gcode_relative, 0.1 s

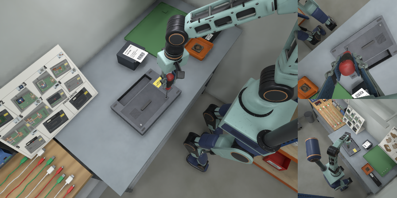R 372 182 192, 0 -1 -100, 39 92 -1, 31. Base. Camera 177 574 884, 27 -36 -89, -79 -61 0

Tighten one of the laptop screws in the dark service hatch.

G91 G1 X-0.3 Y0.1 Z-0.4 A0.0 B0.1 C-12.2 S22.4
